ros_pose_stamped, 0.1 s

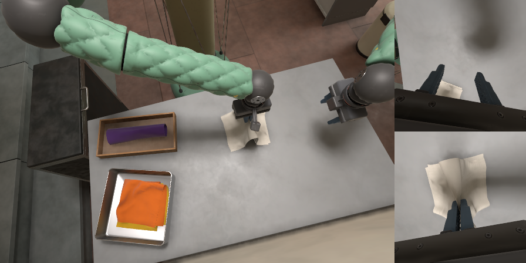R 744 63 109, 0 0 -100, 1 -100 0, 4. L 808 301 170, -16 0 -99, 99 -3 -16, 60. Base. Camera 1028 -109 830, -36 -2 -93, 21 97 -10
right_pose: {position: {x: 0.7442, y: 0.0633, z: 0.1093}, orientation: {x: 1.000, y: 0.003, z: 0.001, w: 0.000}}
right_gripper: {position: 0.0039}
left_pose: {position: {x: 0.8085, y: 0.3012, z: 0.1704}, orientation: {x: -0.714, y: -0.696, z: 0.055, w: 0.056}}
left_gripper: {position: 0.0604}
base: {forward: 0.0000, left: 0.0000, turn_left: 0.000}

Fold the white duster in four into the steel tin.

right_pose: {position: {x: 0.7476, y: 0.0612, z: 0.1417}, orientation: {x: 1.000, y: 0.004, z: -0.001, w: 0.001}}
right_gripper: {position: 0.0054}
left_pose: {position: {x: 0.8087, y: 0.3013, z: 0.1700}, orientation: {x: -0.714, y: -0.696, z: 0.055, w: 0.056}}
base: {forward: 0.0000, left: -0.0001, turn_left: 0.000}
